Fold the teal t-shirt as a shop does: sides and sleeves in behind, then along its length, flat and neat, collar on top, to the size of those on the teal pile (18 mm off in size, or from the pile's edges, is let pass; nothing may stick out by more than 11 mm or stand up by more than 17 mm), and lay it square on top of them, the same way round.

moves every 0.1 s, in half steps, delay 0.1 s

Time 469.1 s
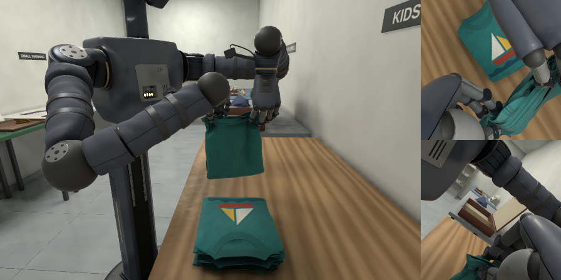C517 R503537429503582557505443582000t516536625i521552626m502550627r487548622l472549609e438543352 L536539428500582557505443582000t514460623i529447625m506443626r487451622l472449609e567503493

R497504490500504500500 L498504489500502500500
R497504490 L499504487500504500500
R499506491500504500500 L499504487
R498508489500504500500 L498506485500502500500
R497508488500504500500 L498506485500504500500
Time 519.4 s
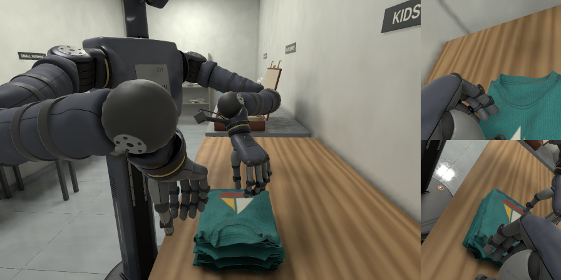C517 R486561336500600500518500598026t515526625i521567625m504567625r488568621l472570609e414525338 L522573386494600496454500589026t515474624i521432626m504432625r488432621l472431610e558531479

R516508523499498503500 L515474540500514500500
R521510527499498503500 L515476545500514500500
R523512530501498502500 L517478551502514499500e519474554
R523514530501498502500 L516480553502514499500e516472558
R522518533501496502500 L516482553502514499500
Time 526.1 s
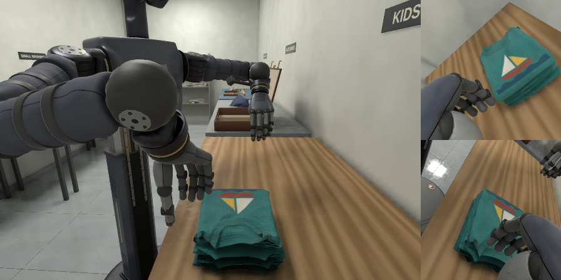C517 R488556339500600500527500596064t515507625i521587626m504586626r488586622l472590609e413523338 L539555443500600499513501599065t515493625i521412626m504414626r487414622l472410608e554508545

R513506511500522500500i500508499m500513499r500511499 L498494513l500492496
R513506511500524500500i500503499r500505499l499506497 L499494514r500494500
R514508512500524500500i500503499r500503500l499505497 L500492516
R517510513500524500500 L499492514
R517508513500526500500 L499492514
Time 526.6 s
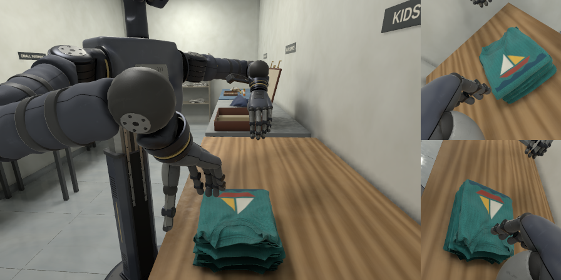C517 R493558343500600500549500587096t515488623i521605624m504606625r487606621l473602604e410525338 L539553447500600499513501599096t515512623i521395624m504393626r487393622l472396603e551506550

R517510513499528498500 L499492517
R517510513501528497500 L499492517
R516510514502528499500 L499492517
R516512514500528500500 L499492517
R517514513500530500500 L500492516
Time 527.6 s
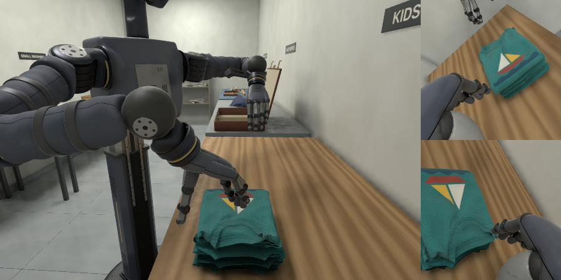C517 R502565350500600500587500550096t515488623i521606624m504606625r487607622l473601604e404528340 L538549456500600499513501599096t515512623i521395624m504393626r487393622l472396603e544501559

R516516511500530500500 L499492514
R514516512500528500500 L499494514
R514516512500528500500 L500494512
R514516512500528500500 L500494512
R513516511500528500500 L499494510
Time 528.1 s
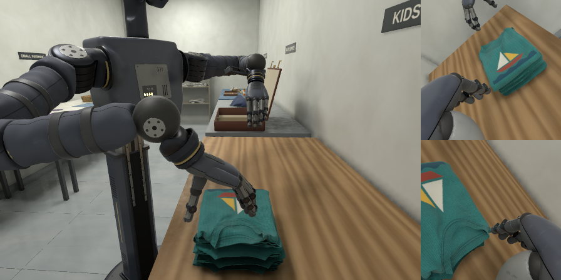C517 R506569353500600500596500527096t515488623i521606624m504606625r487607622l473601604e405530340 L538547459500600499513501599096t515512623i521395624m504393626r487393622l472396603e541499562

R513516511499526498500 L499496510
R512516512499526498500 L500496507
R511516510500524500500
R510516508500524500500
R510514508500522500500
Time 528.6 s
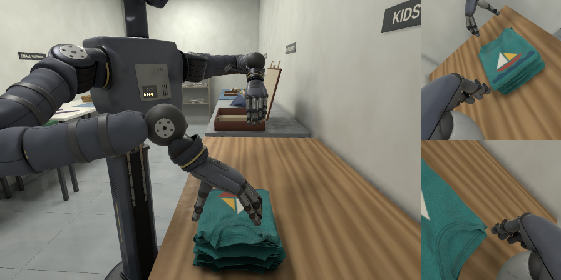C517 R509573356500600500600500501096t515488623i521606624m504606625r487607622l473601604e407534342 L538546461500600499513501599096t515512623i521395624m504393626r487393622l472396603e539498564

R508514509500520500500
R507512508500518500500
R507512508500518500500
R506510506500516500500
R505512504500512500500
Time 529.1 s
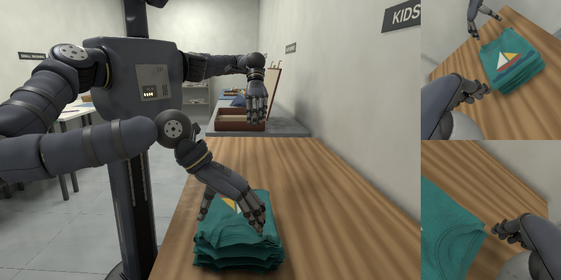C517 R512577358501600500599499484096t515488623i521606624m504606625r487607622l473601604e409537343 L538546461500600499513501599096t515512623i521395624m504393626r487393622l472396603e539498564

R504512502500506500500
R501514502
R500514500
R500516500
R500516500
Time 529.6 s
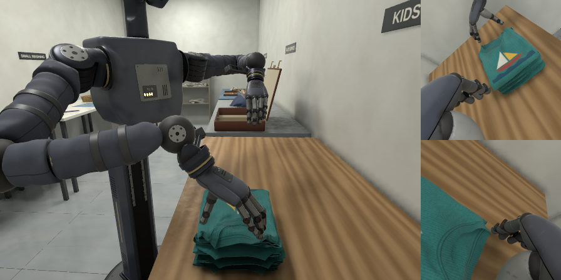C517 R512580358500600500598500479096t515488623i521606624m504606625r487607622l473601604e410540345 L538546461500600499513501599096t515512623i521395624m504393626r487393622l472396603e539498564

R500516500
R500516500
R500516500
R499514498
R498514501
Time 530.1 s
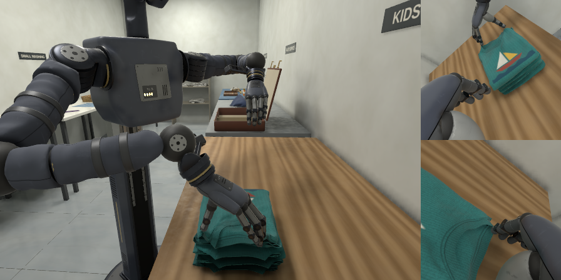C517 R512584358500600500598500479096t515488623i521606624m504606625r487607622l473601604e410541345 L538546461500600499513501599096t515512623i521395624m504393626r487393622l472396603e539498564

R498516501
R500516500
R500516500
R500514500e502500499
R500508500
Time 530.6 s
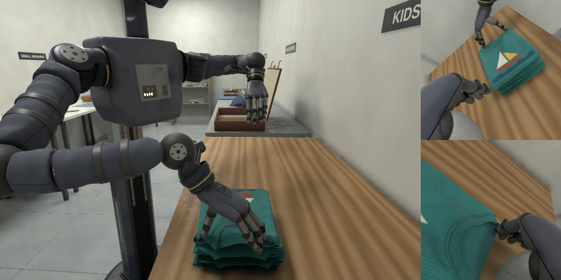C517 R512589358500600500598500479096t515488623i521606624m504606625r487607622l473601604e409543346 L538546461500600499513501599096t515512623i521395624m504393626r487393622l472396603e539498564

hold
R500500500
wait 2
R500488500
R500476500
R500468500
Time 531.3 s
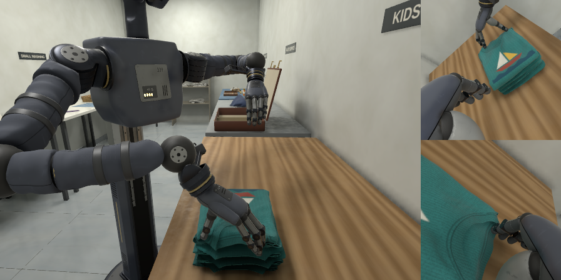C517 R512588358501600500598500479096t515488623i521606624m504606625r487607622l473601604e409542346 L538546461500600499513501599096t515512623i521395624m504393626r487393622l472396603e539499564

R500466500
R500462500
R499462498
R500462500
R498460501
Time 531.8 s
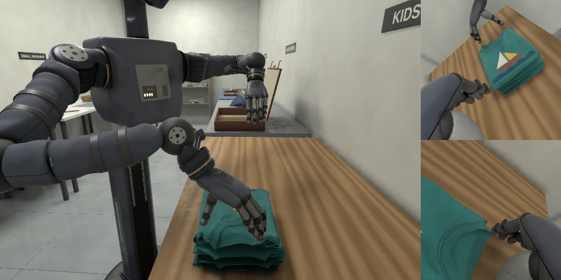C517 R512580358501600500598500479096t515488623i521606624m504606625r487607622l473601604e410539344 L538546461500600499513501599096t515512623i521395624m504393626r487393622l472396603e539499564

R495460496
R488464491
R480464486
R471464480
R467464476
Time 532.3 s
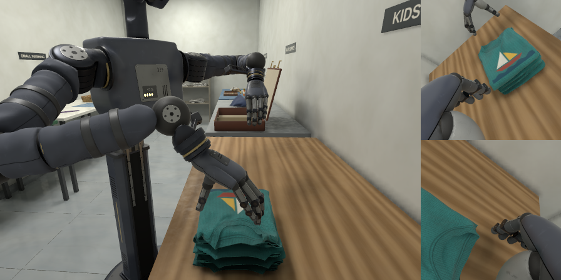C517 R510570356500600500598500479096t515488623i521606624m504606625r487607622l473601604e408535342 L538546461500600499513501599096t515512623i521395624m504393626r487393622l472396603e539499564

R461466470
R457468468
R456470466
R456470466
R459472467
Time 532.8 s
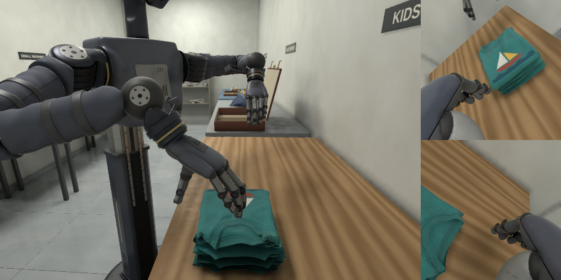C517 R499561349501600500598499479096t515488623i521606624m504606625r487607622l473601604e397528340 L538546461500600499513501599096t515512623i521395624m504393626r487393622l472396603e539499564

R462474469e461468501
R465476470
R468476470
R471478471
R473482472
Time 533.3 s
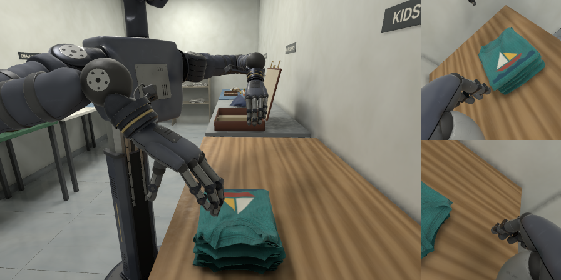C517 R489553339501600500598499479096t515488623i521606624m504606625r487607622l473601604e385519341 L538546461500600499513501599096t515512623i521395624m504393626r487393622l472396603e539498564

R474484473
R478484476
R479486477
R481490481
R485492483
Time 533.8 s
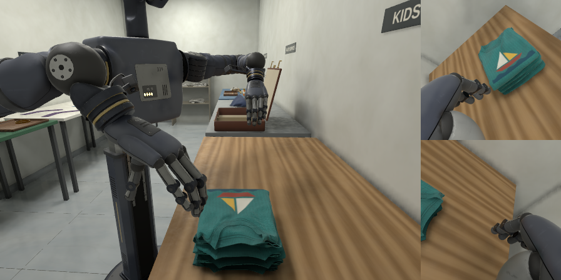C517 R482549333501600500598500479096t515488623i521606624m504606625r487607622l473601604e380516342 L538546461500600499513501599096t515512623i521395624m504393626r487393622l472396603e539498564

R491494489
hold
hold
hold
hold
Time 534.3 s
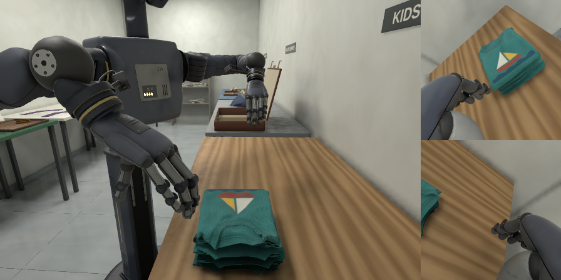C517 R481548331501600500598500479096t515488623i521606624m504606625r487607622l473601604e379515342 L538546461500600499513501599096t515512623i521395624m504393626r487393622l472396603e539498564

hold
hold
hold
hold
hold
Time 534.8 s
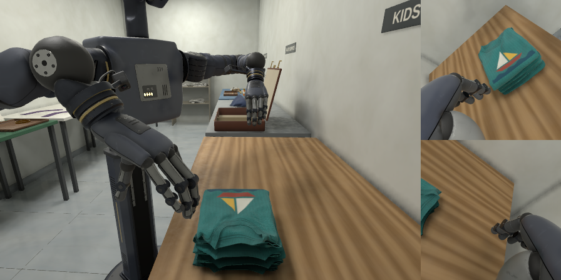C517 R481548331500600500598500479096t515488623i521606624m504606625r487607622l473601604e379515342 L538546461500600499513501599096t515512623i521395624m504393626r487393622l472396603e539498564

done
